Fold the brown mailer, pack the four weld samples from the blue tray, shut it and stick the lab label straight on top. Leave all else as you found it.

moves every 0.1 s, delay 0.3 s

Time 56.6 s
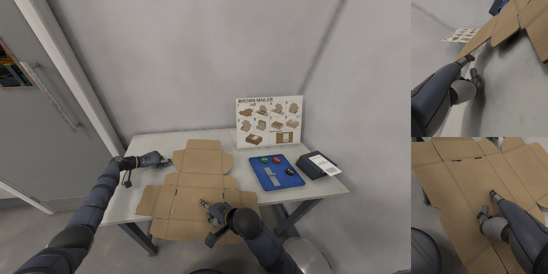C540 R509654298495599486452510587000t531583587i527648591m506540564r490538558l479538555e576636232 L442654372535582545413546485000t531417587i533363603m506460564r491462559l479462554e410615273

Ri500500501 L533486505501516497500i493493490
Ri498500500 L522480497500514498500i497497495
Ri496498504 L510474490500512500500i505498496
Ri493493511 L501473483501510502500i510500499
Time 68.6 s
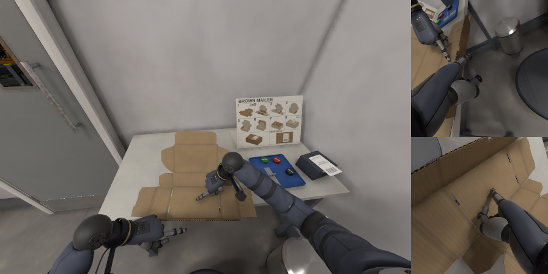C540 R516646331533589530410539483000t531583587i527650588m506540564r490538558l479538555e583620286 L458646281498600494411495456000t531417587i527354594m506460564r491462559l479463554e404628212

Ri506493509 L462501506504504504500e483484491
L470504510505506505500e487489497
Ri505494508 L479508513506509506500e491494503
Ri504494508 L483509515507510506500
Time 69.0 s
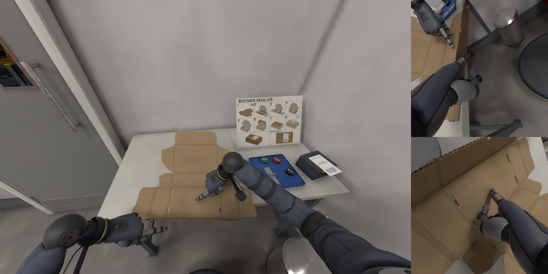C540 R516646331533590530409539483000t531583587i528649589m506540564r490538558l479538555e584620286 L437646284492600502408494461000t531417587i527354594m506460564r491462559l479463554e395621207

L484508516506509506500
Ri503493510 L487501518504505504500
L491494521
Ri503492511 L497490524500502501500
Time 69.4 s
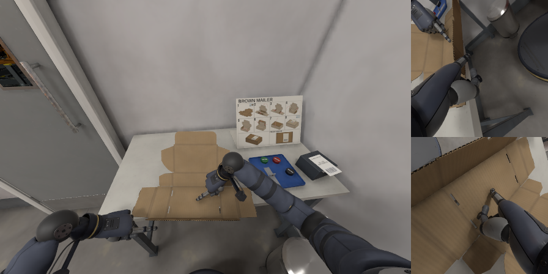C540 R516646331533590530409539483000t531583587i528650588m506540564r490538558l479538555e583620285 L427649290485598513405489472000t531417587i527354594m506460564r491462559l479463554e390618207

Ri504492511 L502488525499502502500
L507488525499502503500i499499498
Ri506492511 L512488523499502503500i497497495
L517489520498503504500i495497495
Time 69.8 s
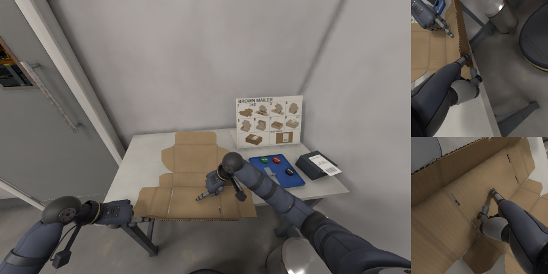C540 R516646331533590530409539483000t531583587i527650588m506540564r490538558l479538555e584620286 L424646299483597516404487476000t531417587i528354594m506460564r491462559l479463554e388617216

Ri507491511 L521489516498503505500i493500498
L525491511498501505500i494503504e513507531
Ri507492511 L526493505498500506500i497505506e515507526
L526497498498500506500i502503505e513506519
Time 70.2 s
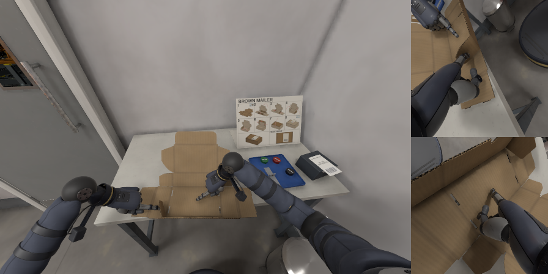C540 R516646331533590530409539483000t531583587i527650588m506540564r490538558l479538555e584620286 L430641308477596514404480481000t531417587i526353592m506460564r491462559l479463554e388618231

L524499493498500505500i507504505
Ri505491511 L522502488498500504500i509503504e504501507
Ri505491511 L517503487i510500500e496496503
Ri504491511 L501501498i508496495e492494500
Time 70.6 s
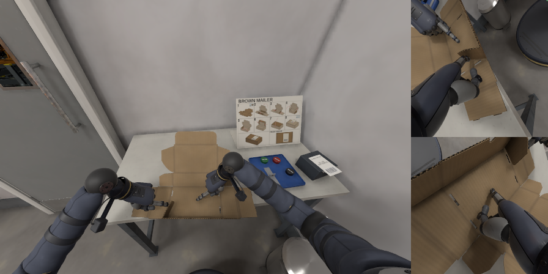C540 R516646331533590530409539483000t531583587i528650588m506540564r490538558l479538555e583620285 L440639309469594511406471482000t531417587i523359599m506460564r491462559l479463554e393620243

Ri504492511 L486498511500501498500i504494492
Ri503491511 L477498514501501497500i496496495
Ri503492511 L473499510501502497500i491496495
L471501506501503497500i490499498
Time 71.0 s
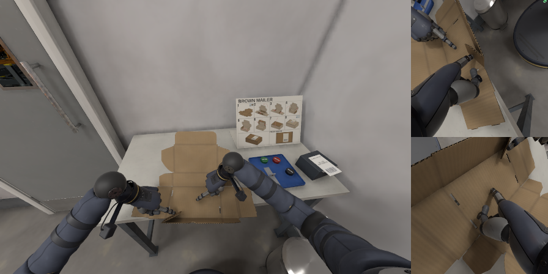C540 R516646331533589530409539483000t531583587i528650587m506540564r490538558l479538555e583620286 L443639306467594511407469482000t531417587i533358598m506460564r491462559l479463554e393620245

L472502503501502497500i497501501
L483502501i501502503
hold
L500500501
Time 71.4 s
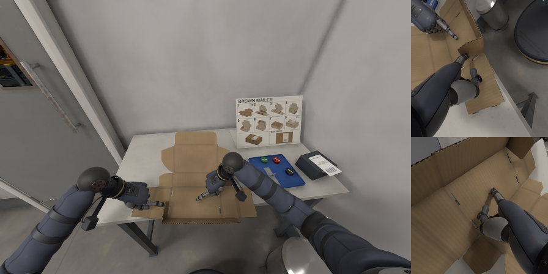C540 R516646331533589530410539483000t531583587i527651587m506540564r490538558l479538555e584620285 L432639310472595513405474485000t531417587i524354594m506460564r491462559l479463554e387615242

Ri504492511 Li501501501
Ri505492511
hold
L492497508500503499500
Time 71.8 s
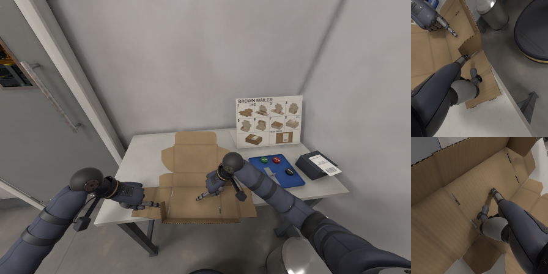C540 R516646331533589530410539483000t531583587i527651587m506540564r490538558l479538555e584620285 L429639310473595513404475485000t531417587i526356596m506460564r491462559l479463554e385614239

Ri506492511 L478490522501507496500
L469487534501509495500
L469488540501510495500
L478492545502510496500
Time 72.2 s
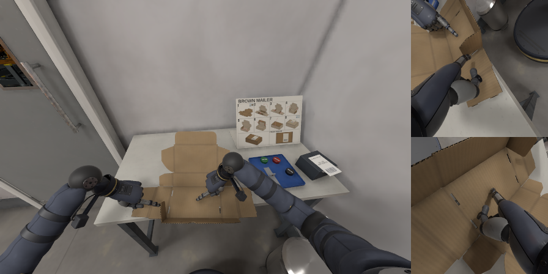C540 R516646331533589530410539483000t531583587i527650587m506540564r490538558l479538555e583620286 L428639312473595514404475487000t531417587i527357597m506460564r491462559l479463554e385613240

Ri506491511 L489499551503510498500
Ri505491511 L496504554503510500500
L499505555503509501500
Ri505491511 L505510550503509501500
